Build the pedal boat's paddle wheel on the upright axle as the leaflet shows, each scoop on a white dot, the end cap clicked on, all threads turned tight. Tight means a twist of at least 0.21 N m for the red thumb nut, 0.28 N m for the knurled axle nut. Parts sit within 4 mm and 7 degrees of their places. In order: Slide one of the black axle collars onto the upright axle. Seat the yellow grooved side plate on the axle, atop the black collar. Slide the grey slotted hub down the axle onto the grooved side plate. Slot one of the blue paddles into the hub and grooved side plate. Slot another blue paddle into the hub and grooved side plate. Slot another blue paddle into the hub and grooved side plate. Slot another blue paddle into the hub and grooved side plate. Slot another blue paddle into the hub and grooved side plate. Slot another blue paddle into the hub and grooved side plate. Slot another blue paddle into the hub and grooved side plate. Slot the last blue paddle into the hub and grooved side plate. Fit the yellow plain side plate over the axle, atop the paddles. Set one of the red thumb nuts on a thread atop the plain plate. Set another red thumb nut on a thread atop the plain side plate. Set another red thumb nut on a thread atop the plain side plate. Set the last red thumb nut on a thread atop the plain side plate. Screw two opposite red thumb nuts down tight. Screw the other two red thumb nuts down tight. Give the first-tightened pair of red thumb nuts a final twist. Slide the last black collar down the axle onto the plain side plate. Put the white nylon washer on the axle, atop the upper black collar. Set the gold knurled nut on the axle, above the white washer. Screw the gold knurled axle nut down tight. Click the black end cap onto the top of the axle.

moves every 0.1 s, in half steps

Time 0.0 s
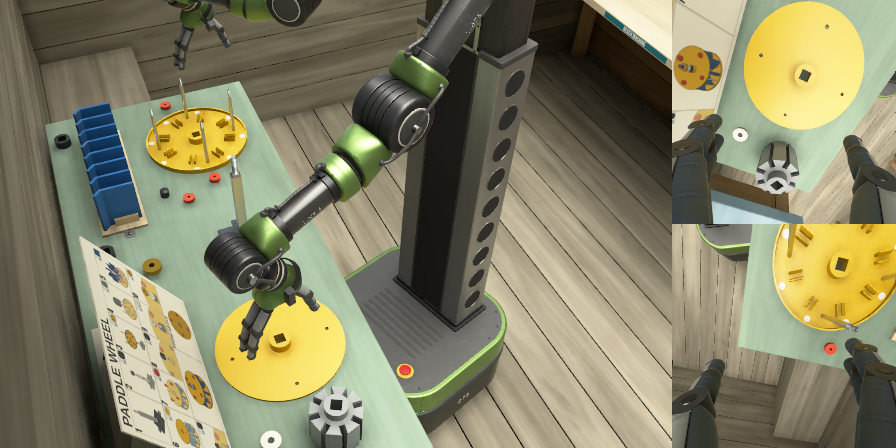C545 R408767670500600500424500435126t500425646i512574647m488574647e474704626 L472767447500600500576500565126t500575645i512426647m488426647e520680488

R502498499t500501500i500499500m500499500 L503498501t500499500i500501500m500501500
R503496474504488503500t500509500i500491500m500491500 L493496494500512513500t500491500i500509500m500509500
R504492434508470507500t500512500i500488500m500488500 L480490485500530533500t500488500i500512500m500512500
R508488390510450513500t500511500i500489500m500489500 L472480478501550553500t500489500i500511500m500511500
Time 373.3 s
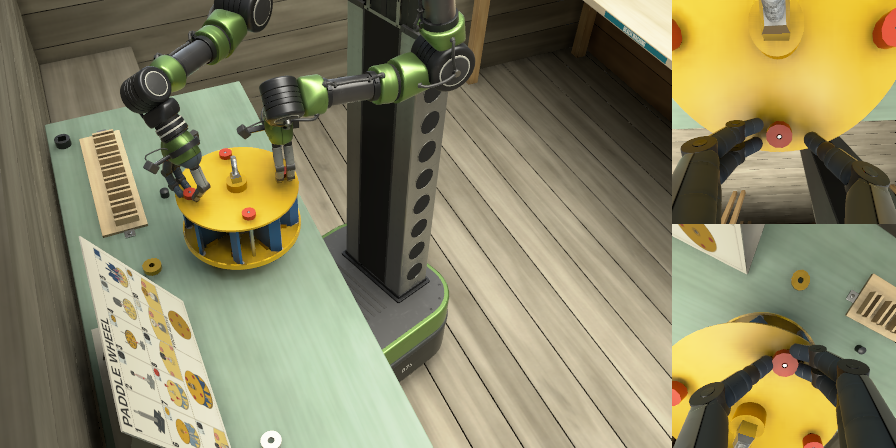C545 R419761529499600500424499565017t500481644i512514645m488518646e446703616 L467760548500600500476500597044t500531645i512470647m488469646e550705567

R503500505499546498500t500520492m500483493
R505498506m500481492
Ri500491496m500480492
hold
hold
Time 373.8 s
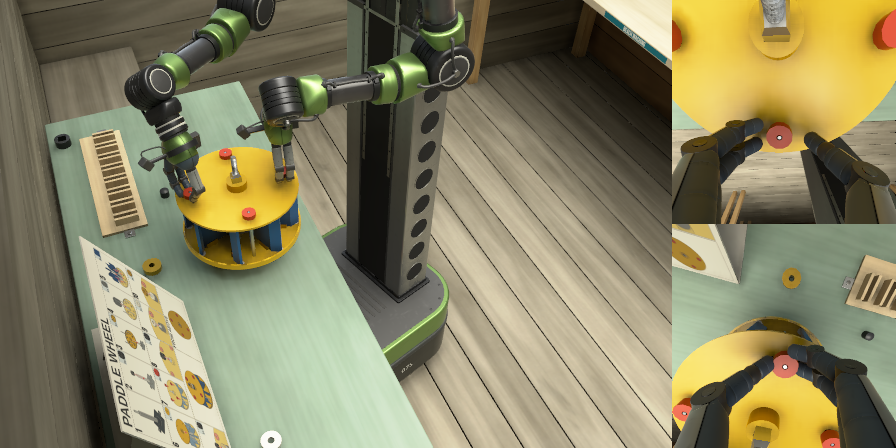C545 R419761529500600500433500574016t500482644i512513645m488518646e447704619 L466760548500600500476500597044t500531645i512470647m488469646e550705567

hold
hold
L502500504
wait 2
R505500506500538500500
R505500506500576500500
R505500506500604500500
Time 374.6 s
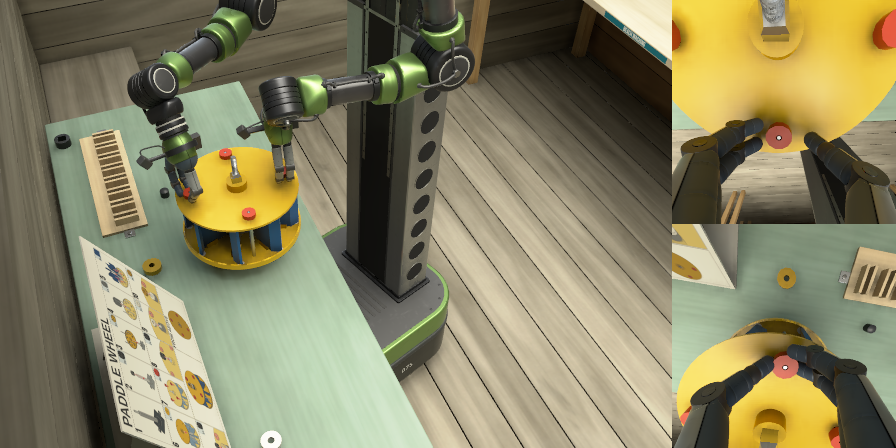C545 R419761529500600500440500580016t500482644i512512645m488519646e449705621 L466760548500600500476500597044t500531645i512470647m488469646e550705567

R508498507500608500500t500518493i500494497m500478491
R504498505497580499500
R509498505497546499500t500519492i500495498m500476490
hold
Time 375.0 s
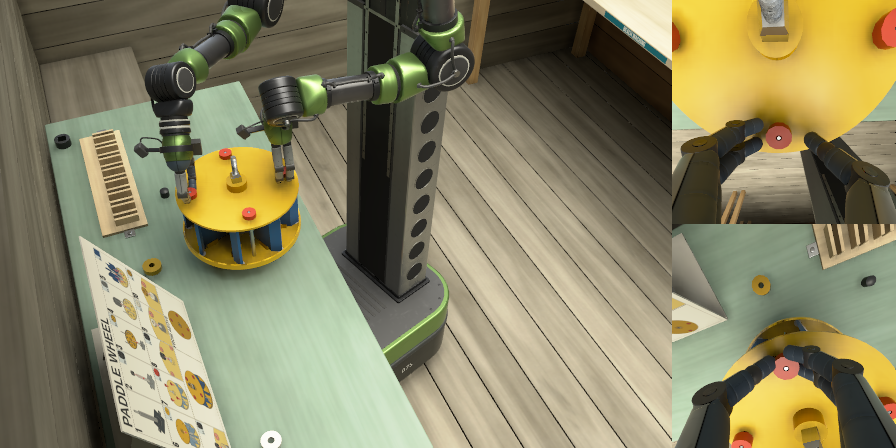C545 R418761529500600500491500600013t500483643i512508643m488519646e452706626 L466760548500600500476500597044t500531645i512470647m488469646e550705567

R511498506500506500500
Ri500498500m500475490
R511498504
Rt500509497i500499500m500487496
Rt500499500i500500499m500499500
Rt500499500i500502499m500501500
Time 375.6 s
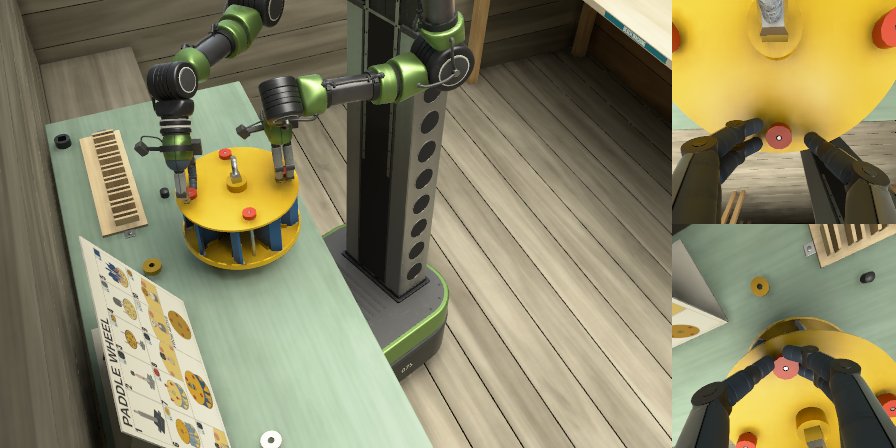C545 R418761529500600499493501600015t500481644i512507644m488520647e452706627 L466760548500600500476500597044t500531645i512470647m488469646e550705567

Rt500498500i500504500m500503500
Rt500497500i500505500m500504500
Ri500505500
Ri500506501m500501500
Rt500501500i500506501m500499500
Ri500506501
Ri500506501
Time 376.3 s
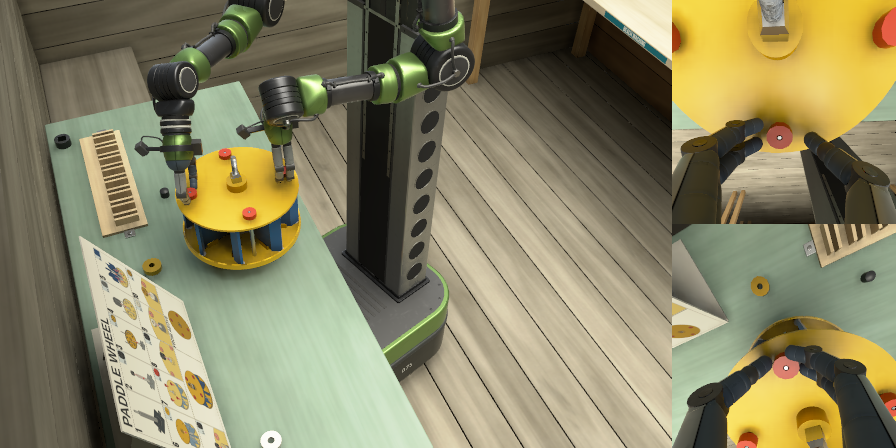C545 R419761529500600499493501600020t500479644i512510643m488523647e452706627 L466760548500600500476500597044t500531645i512470647m488469646e550705567

R509498505t500493501i500520502m500506500
R509494505t500491501i500525503
Rt500492501i500526502m500506500
R504494503t500495501i500508502
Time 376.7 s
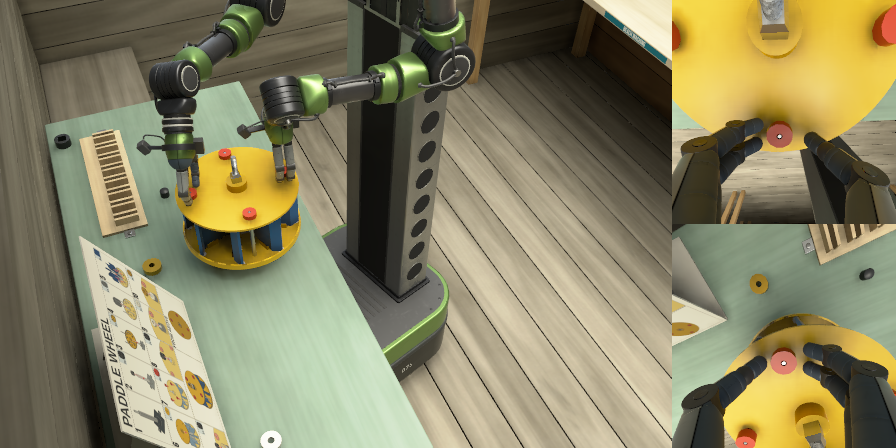C545 R420760530500600499493501600041t500472645i512532646m488528647e453706627 L467760548500600500476500597044t500531645i512470647m488469646e550705567

Ri500498501
hold
Rt500499500i500496500 L501500502
hold
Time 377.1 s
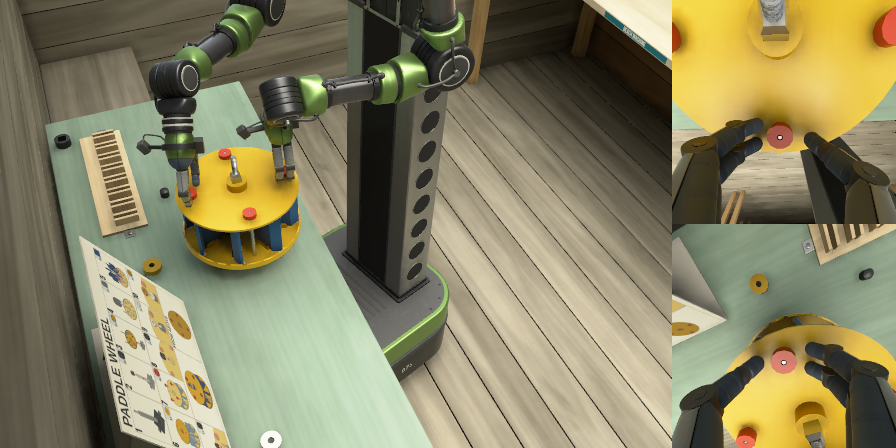C545 R420760529500600500493500600043t500470646i512531647m488530647e453706627 L466760548500600500476500597044t500531645i512470647m488469646e549705567

hold
hold
hold
R503498501
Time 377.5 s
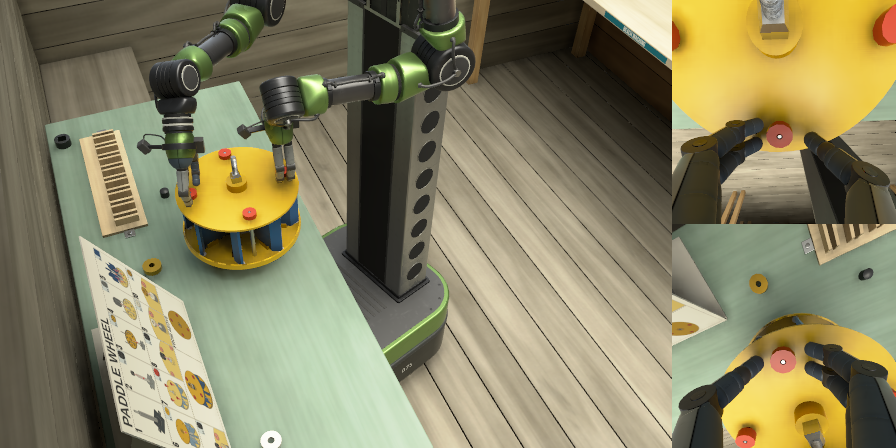C545 R420760530500600500493500600044t500469646i512530647m488530647e453706627 L467760548500600500476500597044t500531645i512470647m488469646e550705567

hold
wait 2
R494476511501500497500 L497476493500488500500t500498500i500502500m500503500
R488454526500502496500 L491456480500474500500t500497500i500503500
R469432557501502488500 L480446457500446500500t500499500i500502500m500502500
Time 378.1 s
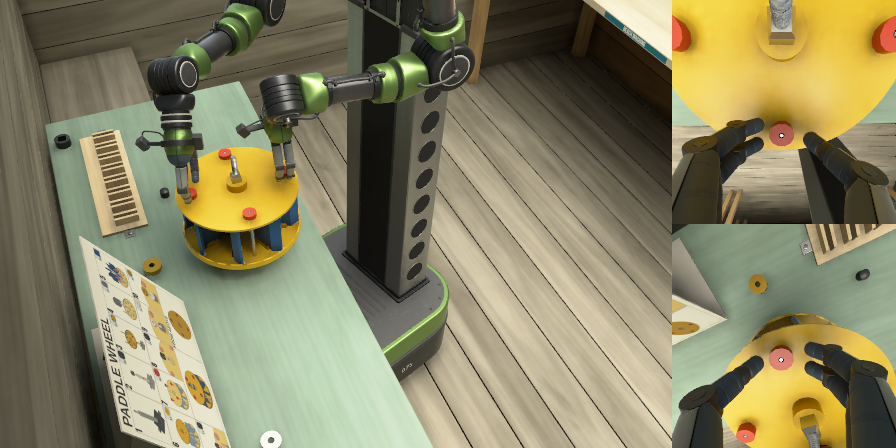C545 R419758530501600500493500600044t500469646i512530647m488530647e453706627 L466759547500600500473500596042t500530645i512470647m488471646e549705567

R454424586501504484500 L472452436500420500500t500496499i500504499m500503499
R442422607501504479500 L465460421499400498500t500501500i500501500m500501500
R435424617502504477500 L463464416497394499500t500501500m500500501
R435426621502504477500 L462466414497392499500m500499501
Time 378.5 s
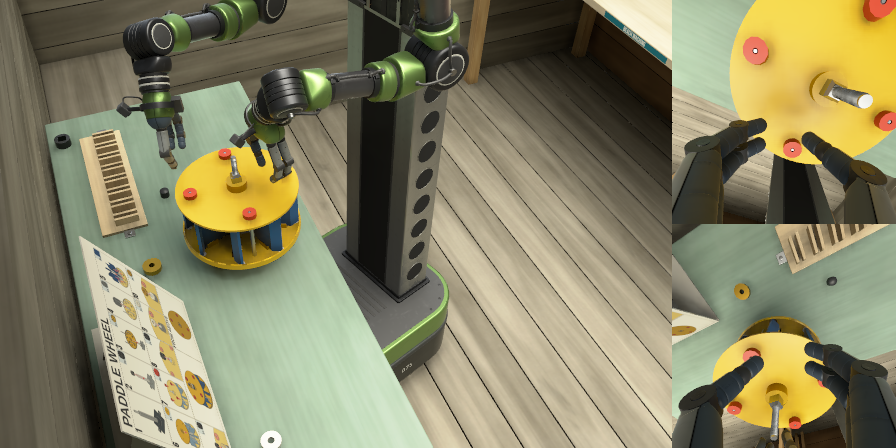C545 R412746543510600500496501600044t500469646i512530647m488530647e452707633 L462751537501600501434500575038t500528645i512473646m488473646e546706568

R434428622503504474500 L461466412498390501500i500499500
R434426622501504475500 L461472412498390501500
R434426622501502475500 L463484416498396501500
R439432615502502477500 L469522435498418501500
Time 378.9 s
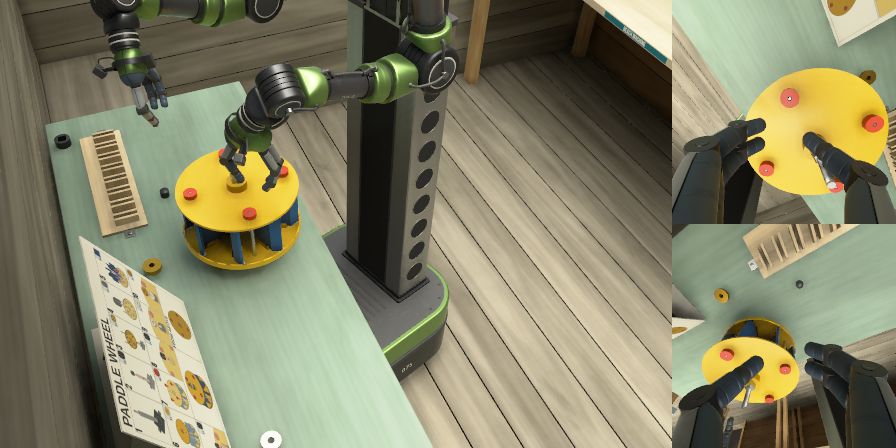C545 R400733565525597499498501600044t500469646i512530647m488530647e449707634 L454746520501600501401501515040t500529645i512472647m488472647e541707565

R446440605504502480500 L480556458496446502500
R463458572503502488500 L491558480496472502500
L499538494
hold
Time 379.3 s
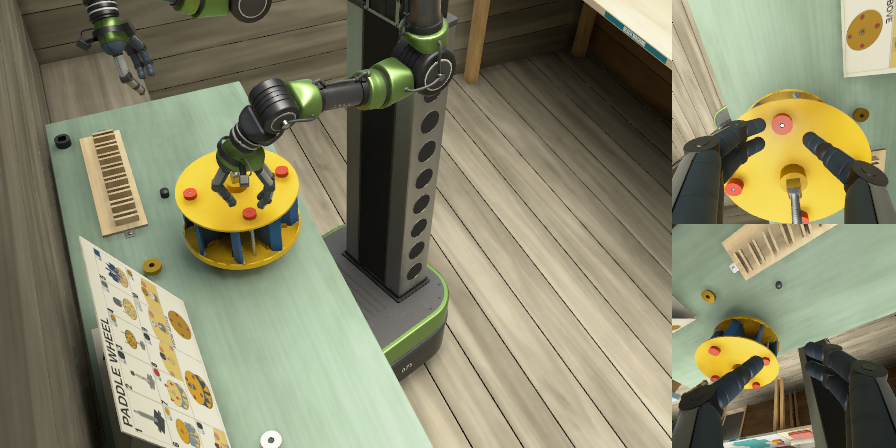C545 R393725579533594500500500600044t500469646i512530647m488530647e444706634 L452753515500600500400500490040t500529645i512472647m488472647e540707565

hold
hold
hold
hold
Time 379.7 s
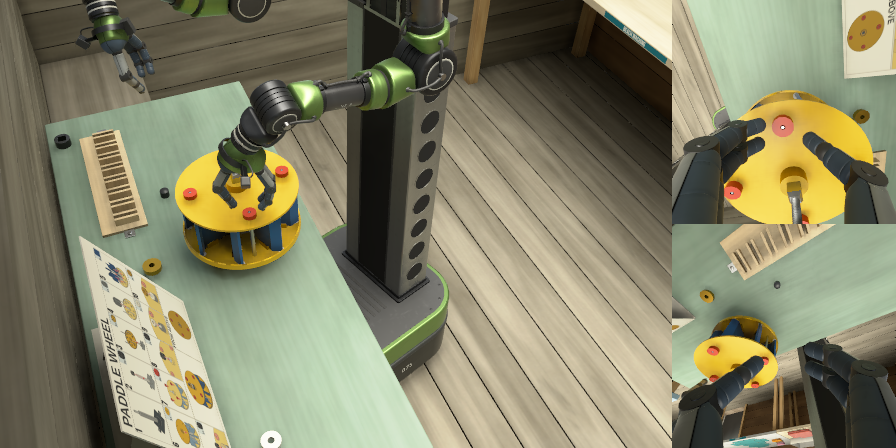C545 R393725579534594500500500600044t500469646i512530647m488530647e444706634 L452754515500600500400500490040t500529645i512472647m488472647e541707565

hold
L500500500
hold
R502500499
L502498499
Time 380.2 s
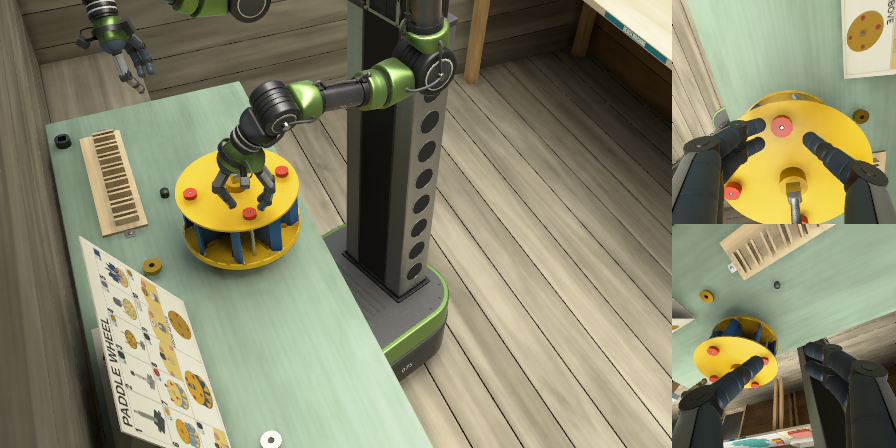C545 R393725579534594500500500600044t500469646i512530647m488530647e444706634 L452754514500600500400500490040t500529645i512472647m488472647e540707565

hold
R501498502
hold
R517508494499486503500t500502500i500499500m500498500
R546526481498464510500t500506499i500496499m500496499
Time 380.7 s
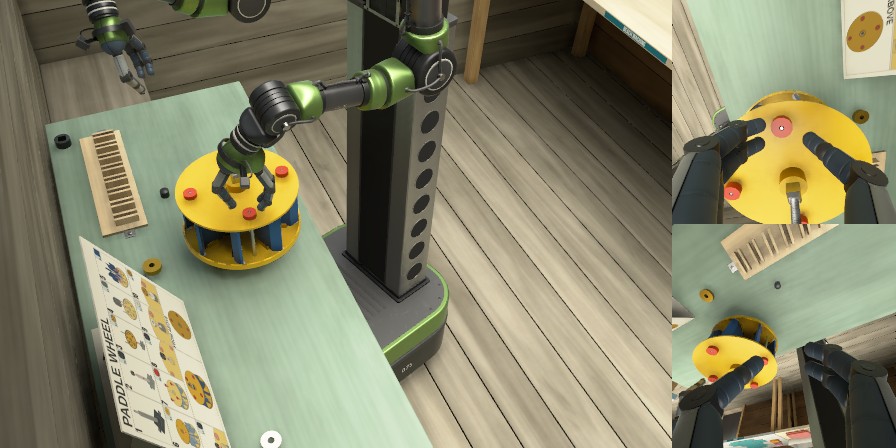C545 R393725578533594501496500600042t500470646i512530647m488529647e444706634 L452754514500600500400500490040t500529645i512472647m488472647e540707565

R580546467497438517500t500502500i500498500m500498500
R601560457495420522500
R613566454491410524500
R617568452487406524500t500499500
